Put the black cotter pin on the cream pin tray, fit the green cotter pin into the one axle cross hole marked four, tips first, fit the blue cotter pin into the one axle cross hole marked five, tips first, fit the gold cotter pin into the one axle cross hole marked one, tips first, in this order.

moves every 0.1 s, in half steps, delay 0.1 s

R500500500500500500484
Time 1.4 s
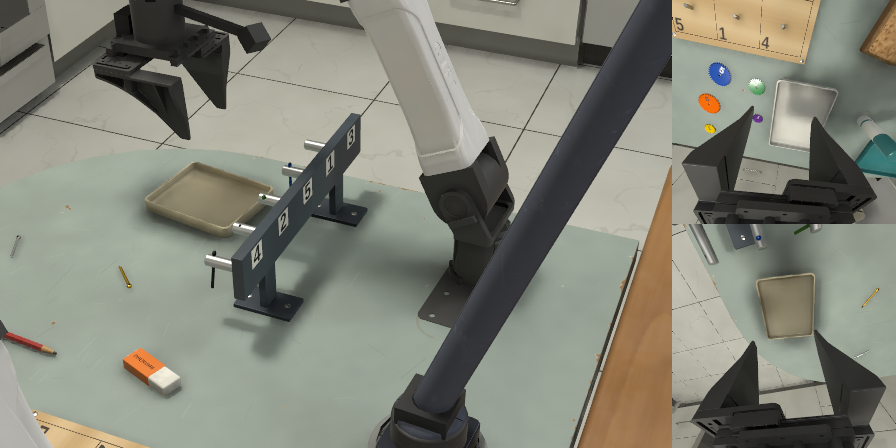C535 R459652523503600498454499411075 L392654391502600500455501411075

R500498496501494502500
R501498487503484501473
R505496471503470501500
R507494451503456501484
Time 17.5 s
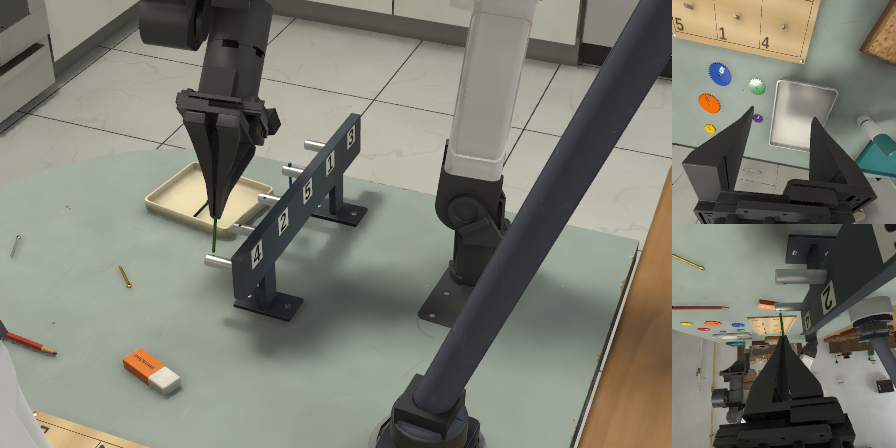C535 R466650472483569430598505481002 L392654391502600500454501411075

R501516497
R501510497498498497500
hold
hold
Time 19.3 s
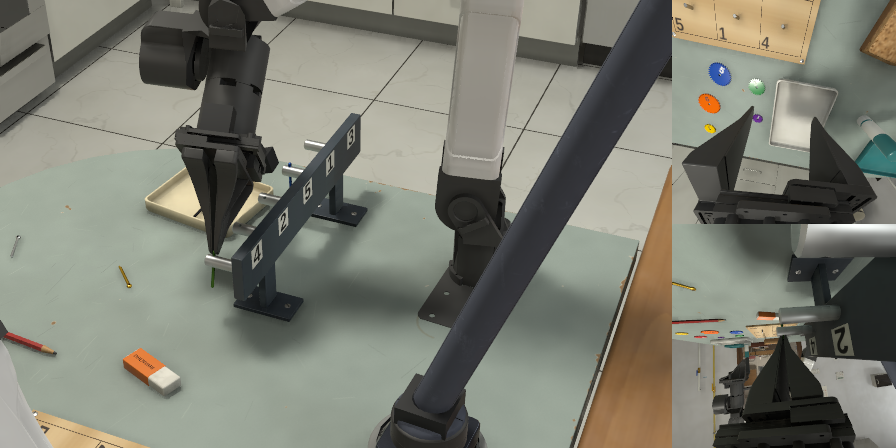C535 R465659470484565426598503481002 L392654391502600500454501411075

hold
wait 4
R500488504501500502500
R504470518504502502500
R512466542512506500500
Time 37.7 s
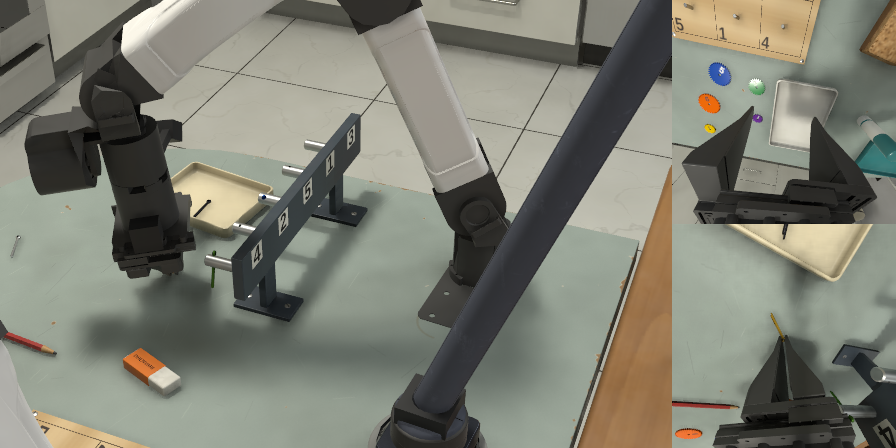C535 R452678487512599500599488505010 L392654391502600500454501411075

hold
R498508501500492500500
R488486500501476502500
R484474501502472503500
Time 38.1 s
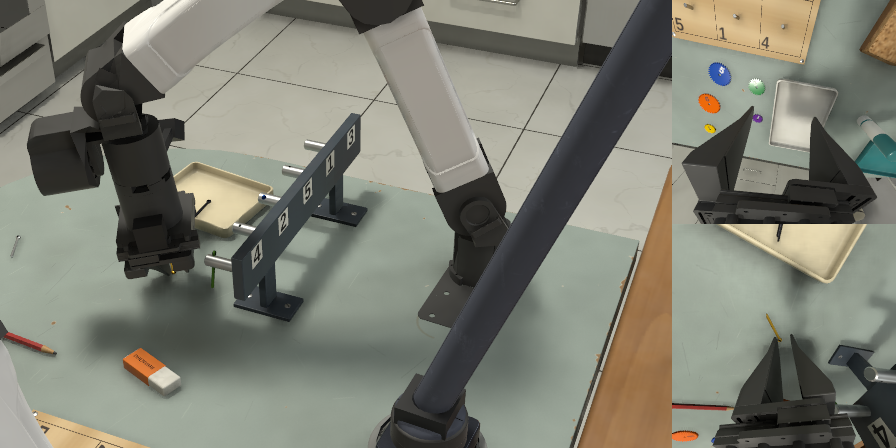C535 R453677487513599500599487508017 L392654391502600500454501411075

hold
R485478498500492507500
R486482497
hold
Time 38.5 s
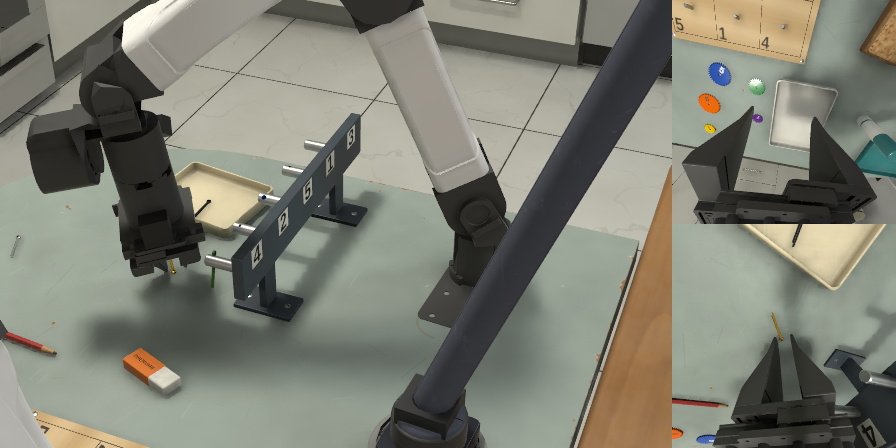C535 R452676487514599502597486517017 L392654391502600500454501411075

hold
R483484492498498508500
R481488488496500509500
R492504491496500505500
R503518493497500499500
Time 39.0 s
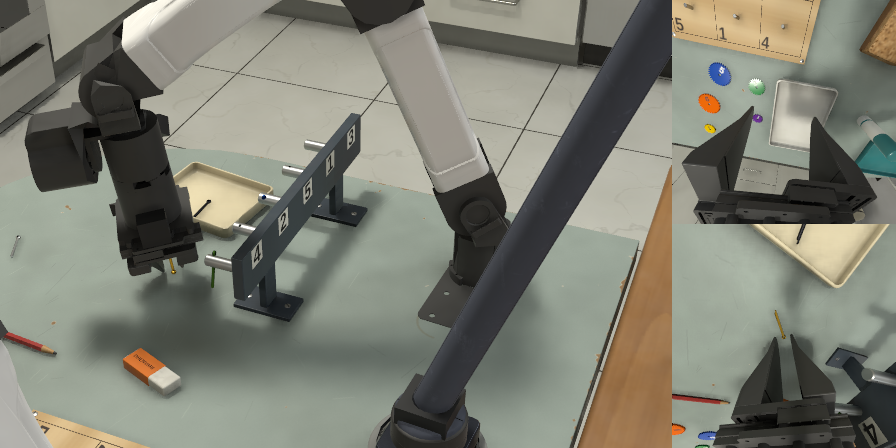C535 R451676487513599501598487517017 L392654391502600500454501411075

R508526497501500497500
R509526499
R508522497
hold
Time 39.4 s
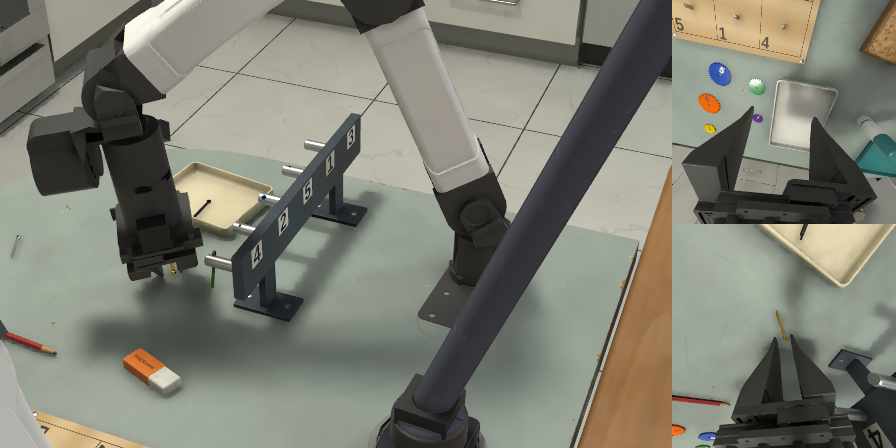C535 R451678486512599501598488517017 L392654391502600500454501411075

hold
R509520499500500496483
hold
hold
hold
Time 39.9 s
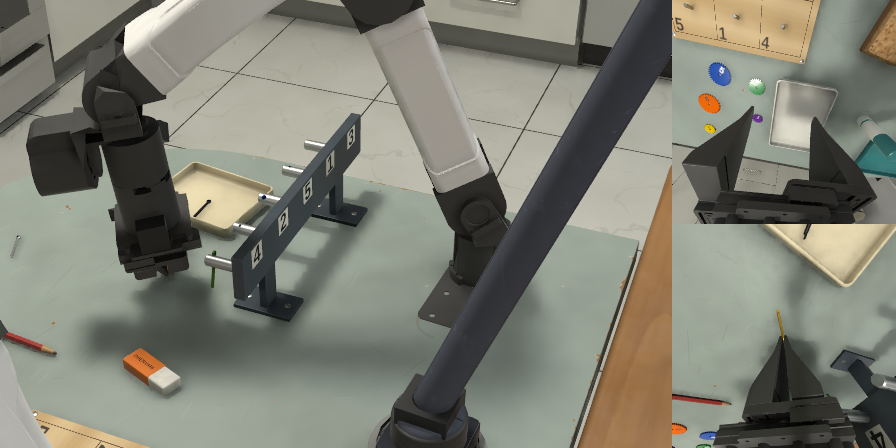C535 R451678486511599501598489517003 L392654391502600500454501411075

hold
hold
R503492498499500498509
R499466498498502501500
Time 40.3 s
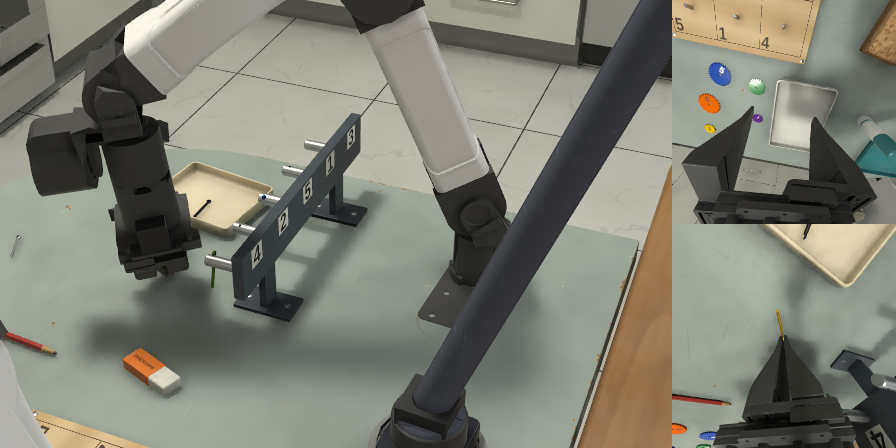C535 R451678486511599501598489517003 L392654391502600500454501411075

R511452507492510503500
R522446517487518506500
R533446527480528510500
R544456529478532509500
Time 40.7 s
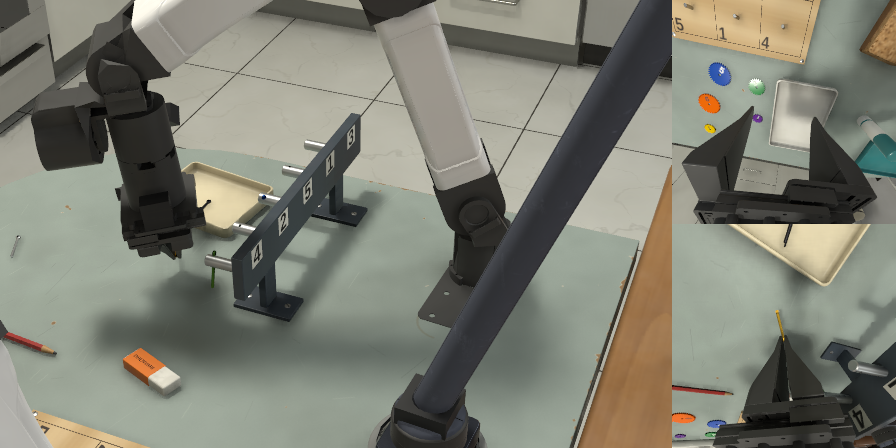C535 R454671488511599495599490511003 L392654391502600500454501411075

R553468528476534508500
R555474524475534506500
R553476524475532506500
R548478524475532506500
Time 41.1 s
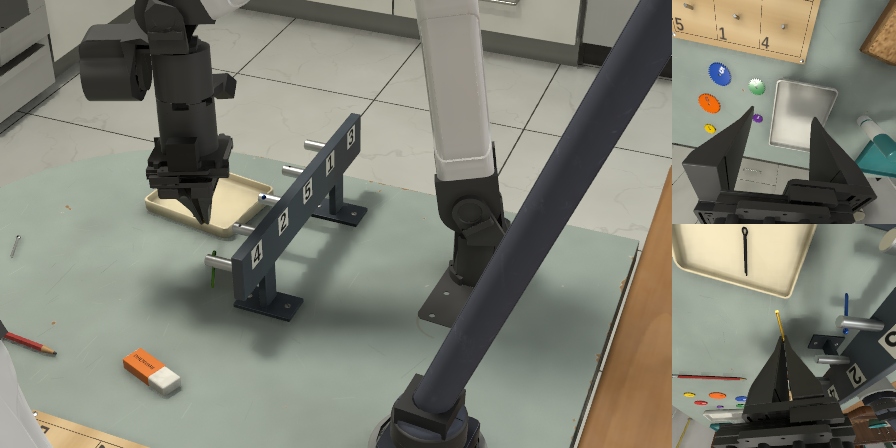C535 R462665494502598479600496491003 L392654391502600500454501411075

R546482525476532508500
R549484526476532508500
R549488526476530508500
R545490524476528508500
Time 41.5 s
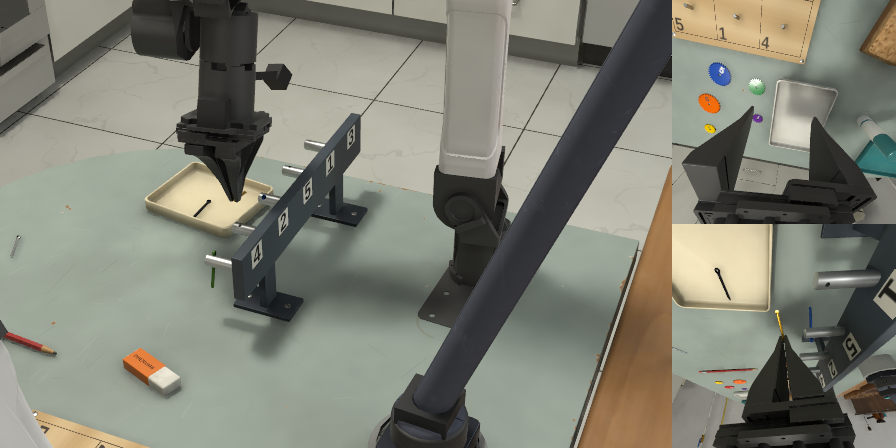C535 R470662499491594466596499472003 L392654391502600500454501411075

R545494515480522506500
R544496506486518504500
R539498499492510503500
R533498493
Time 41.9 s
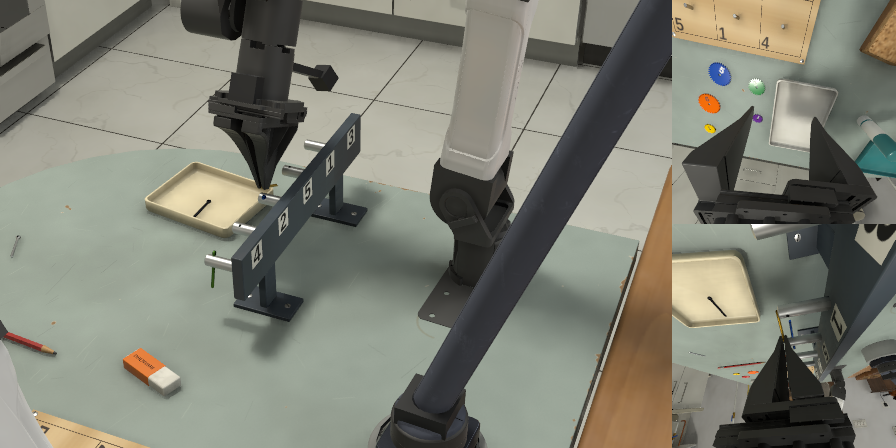C535 R477661502482589459591499459003 L392654391502600500454501411075

R522500493496500500500
hold
R507500496
hold
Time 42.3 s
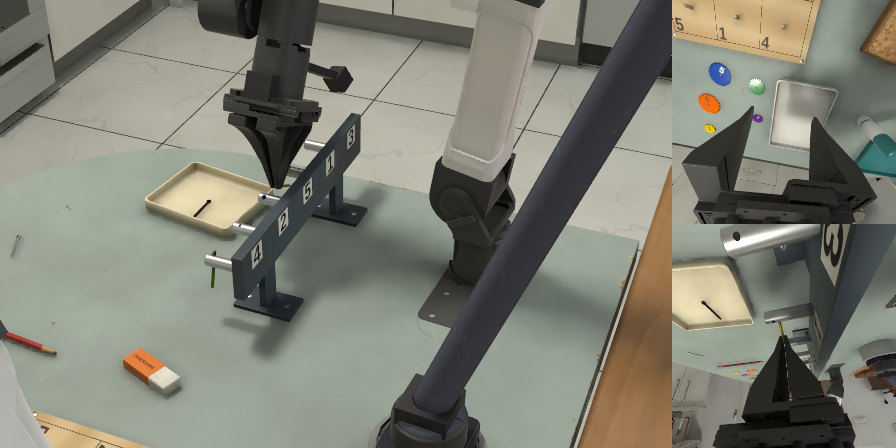C535 R480661502482589458591499458003 L392654391502600500454501411075

R505500497
R506496506499500498500
R508492514501500497500
R506484517507500496500
R502480515512500497500
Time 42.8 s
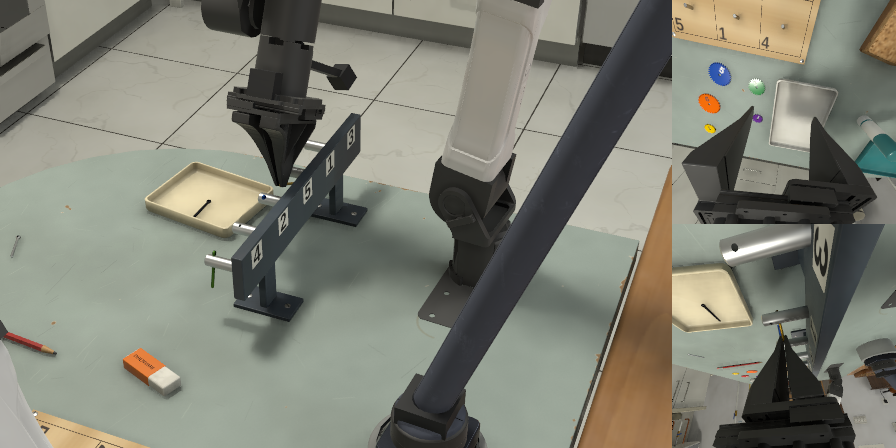C535 R481660503483589458591497458003 L392654391502600500454501411075

R501480513517500497500
R502482515518500496500
R502482515518498496500
R503484517518500496500
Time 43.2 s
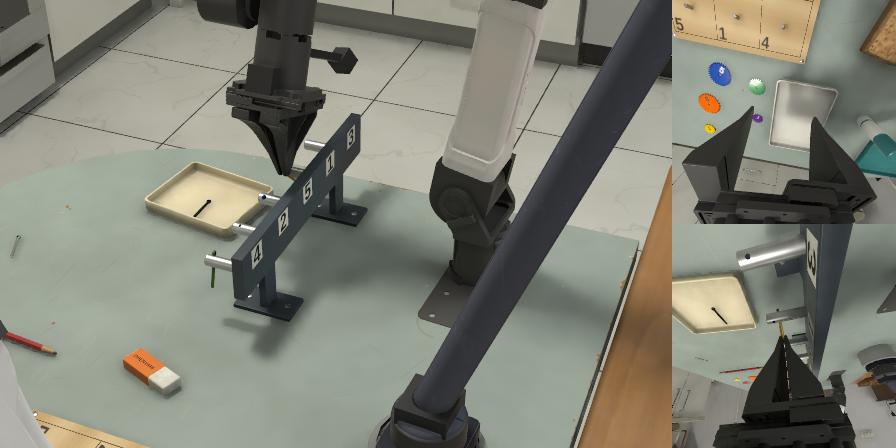C535 R482658505486593466591498458003 L392654391502600500454501411075

R500488519520500497500
R498490520520500497500
R503494520518500496500
R505496516518500496500
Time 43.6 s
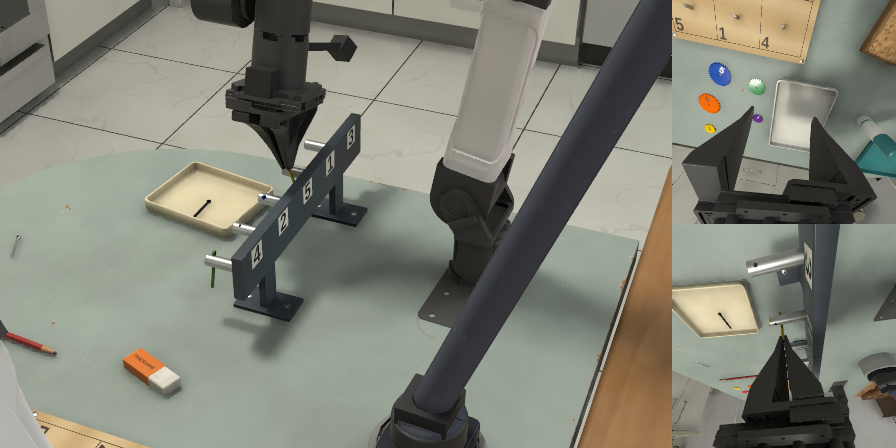C535 R483658507490596474591498459003 L392654391502600500454501411075

R501490509
R498480501509502499500
R497468499
R498456504
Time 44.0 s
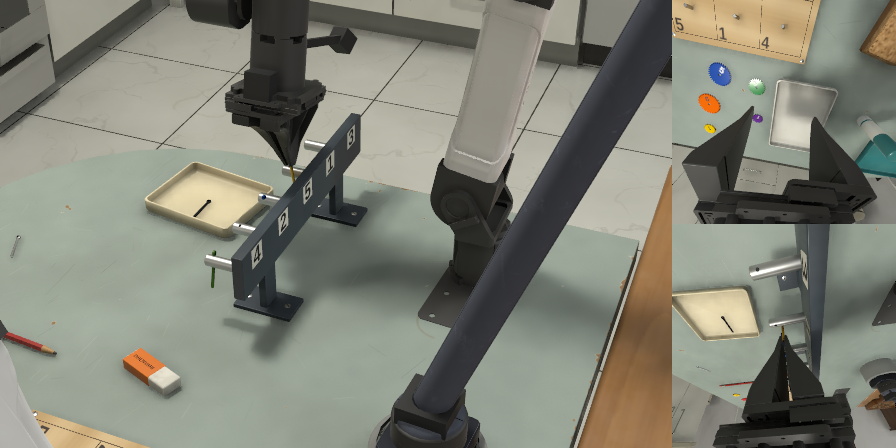C535 R483656508493598479591498458003 L392654391502600500454501411075

R499460513503500501500
R500470519502500499500
R502484522
R502494522
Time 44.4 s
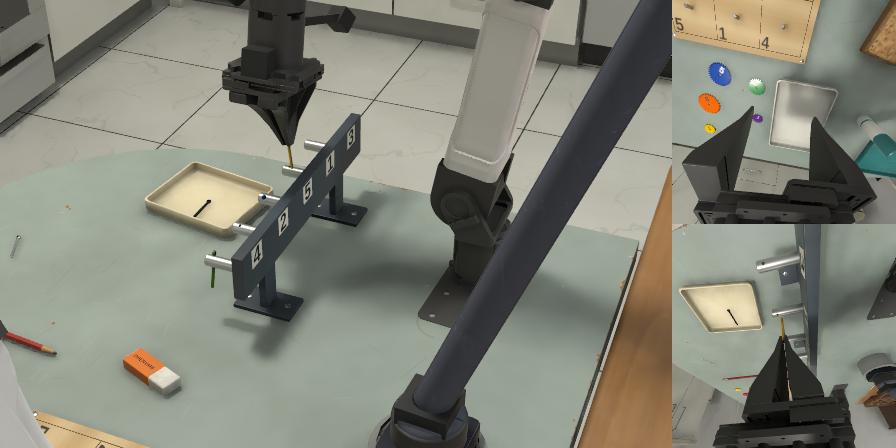C535 R483651509493598480591498458003 L392654391502600500454501411075

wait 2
R500496507
hold
R499496506500500500504
R498496504492500503500
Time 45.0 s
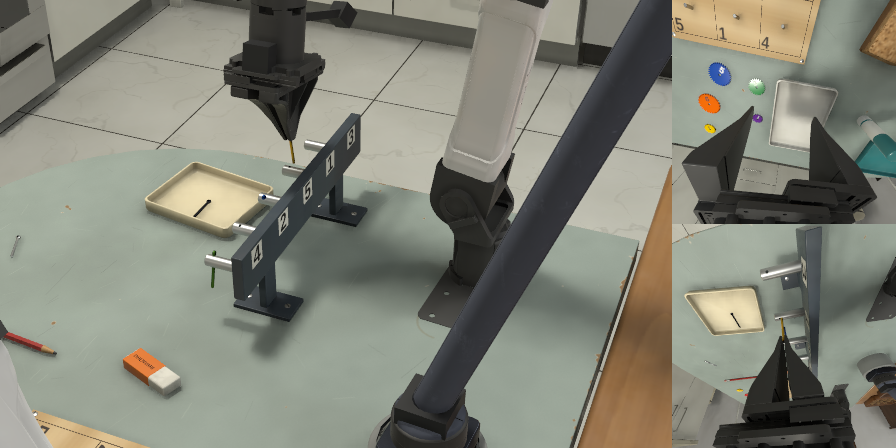C535 R484651511493598480591498458003 L392654391502600500454501411075

R497498502484500508500
R495498503477500512500
R493496504477500512500
hold
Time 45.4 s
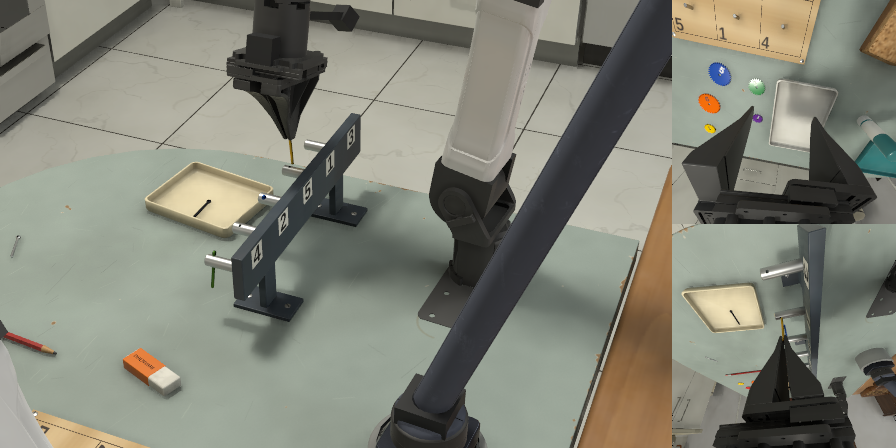C535 R483651511489595472591498458003 L392654391502600500454501411075

R497496502493500504500
hold
hold
R498498497498498501500
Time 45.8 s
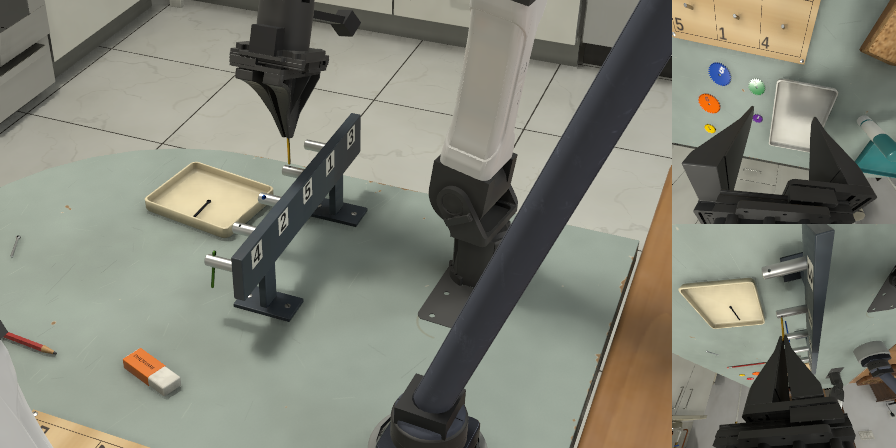C535 R483651512486593466591498458003 L392654391502600500454501411075

R498498497500498500500
R500498496
hold
R501502497499498498500
R499506498498498497500
R499510498496498493500
R499514498495498492500
hold
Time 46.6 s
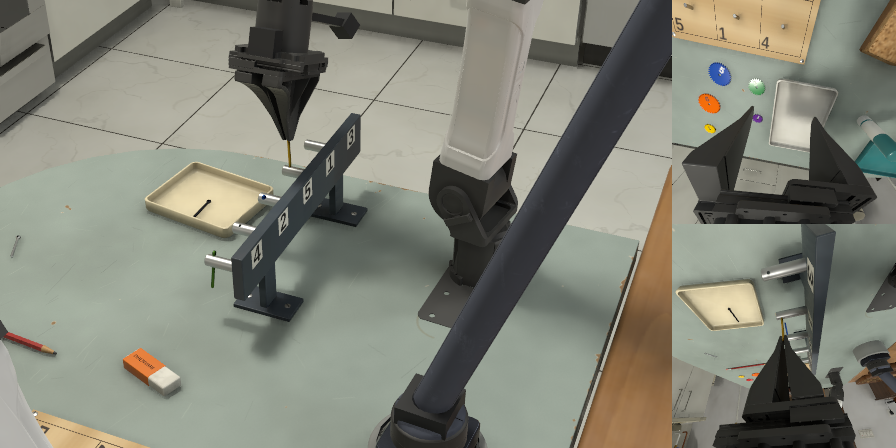C535 R483652511488593465591495458003 L392654391502600500454501411075

hold
hold
R500504504501500502500
R501510506503500505500
R502518503503500508500
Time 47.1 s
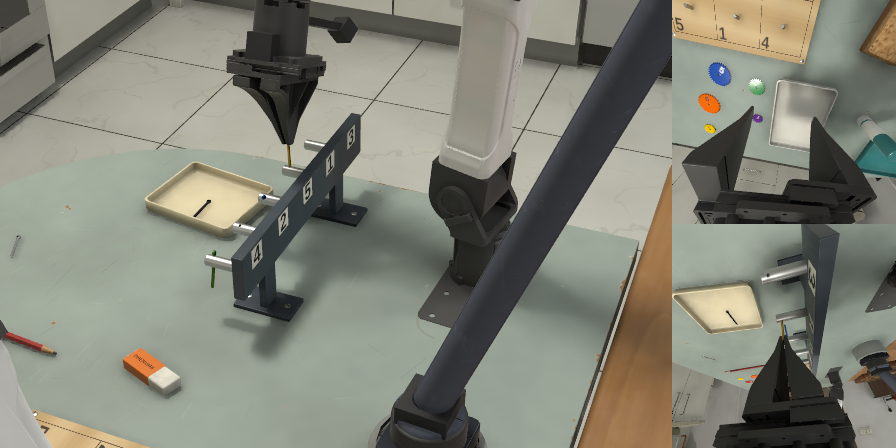C535 R483653512489593464591494458003 L392654391502600500454501411075

R501524502
R500528500
R502532499498500501500
R502528499
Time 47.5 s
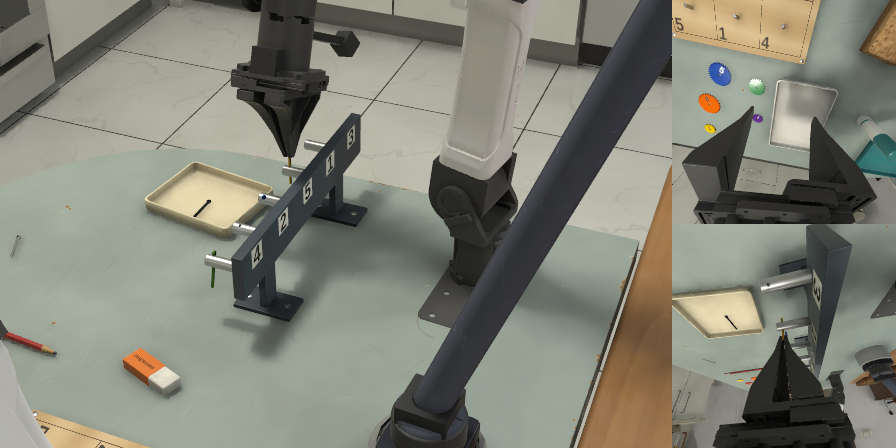C535 R483658512487593464591497458003 L392654391502600500454501411075

R502522499
R502516499
hold
hold
R502510499499500498510
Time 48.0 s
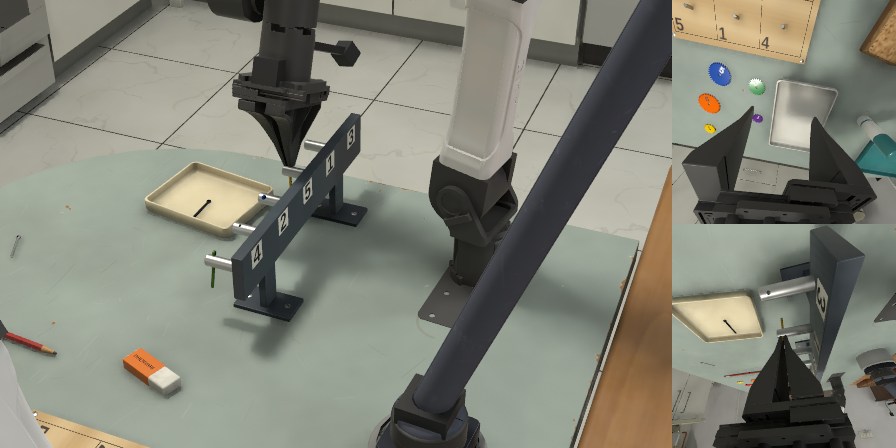C535 R483660512487592464591497458003 L392654391502600500454501411075

hold
hold
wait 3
R498492501
R500474500501500502500
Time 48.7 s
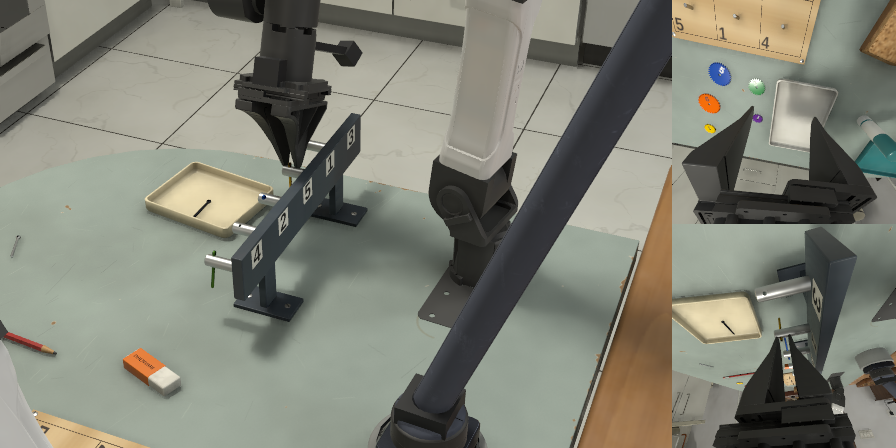C535 R484660511488592464591496458013 L392654391502600500454501411075

R497454502507500500500
R491438508516500499511
R485426507523500500500
R485424502525500499510
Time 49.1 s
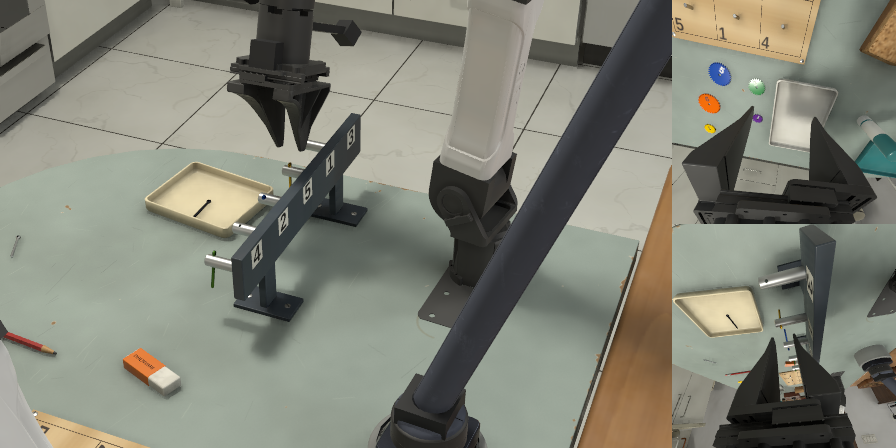C535 R483653512490594469591496458024 L392654391502600500454501411075

R488436503521502496500
R490452504516502495511
R492462503513502499500
R496468500510502501500
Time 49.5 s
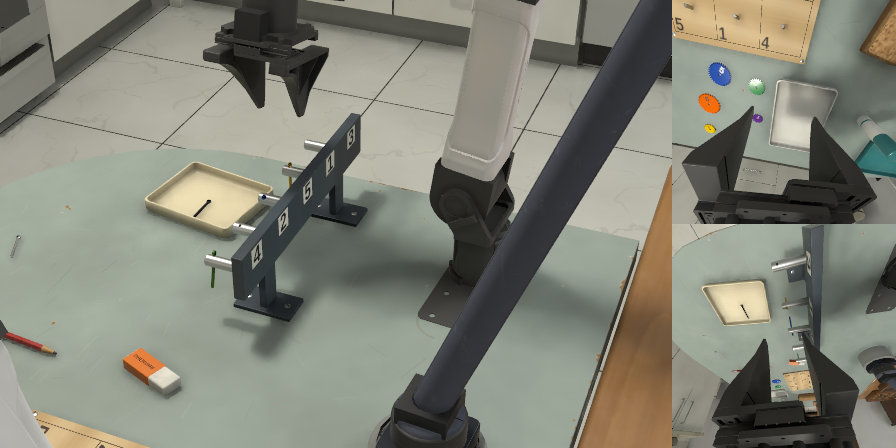C535 R481642512491598481590500457045 L392654391502600500454501411075

R498478501508500502500
hold
hold
hold
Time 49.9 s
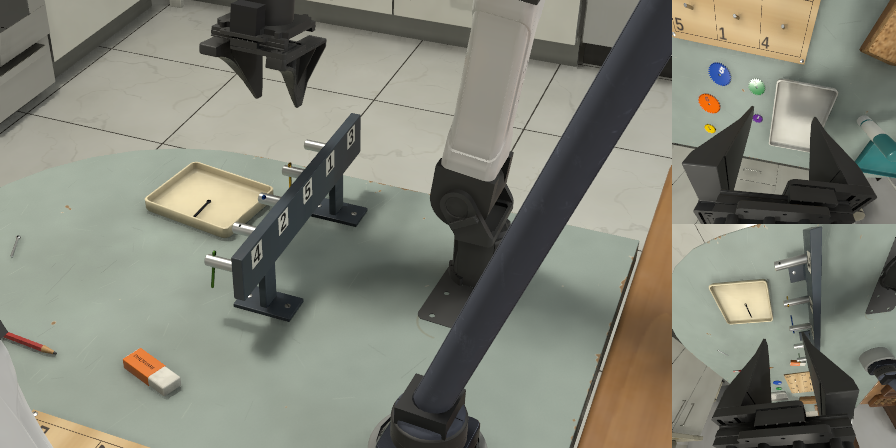C535 R481640512491598484590501457045 L392654391502600500454501411075

hold
hold
hold
hold
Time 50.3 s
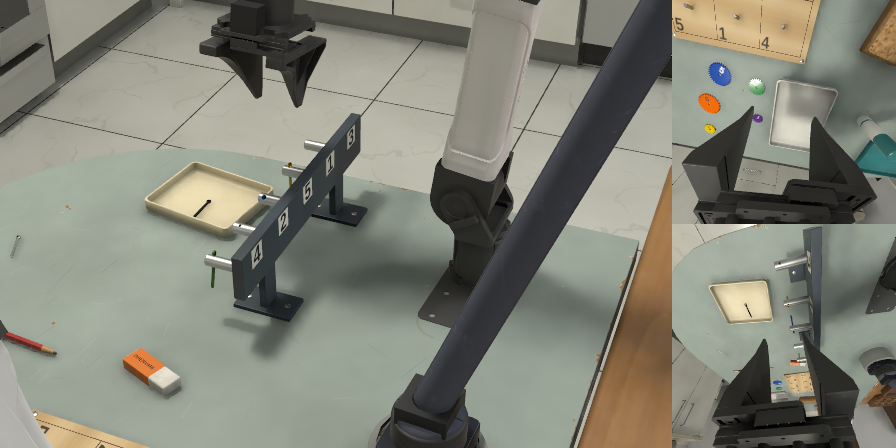C535 R481640512491598484590501457045 L392654391502600500454501411075

hold
hold
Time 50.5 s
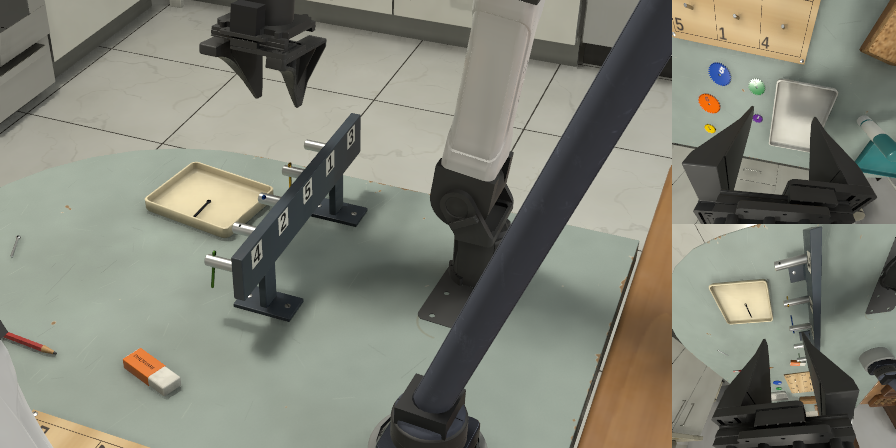C535 R481640512491598484590501457045 L392654391502600500454501411075

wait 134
R502492499501502502500
done
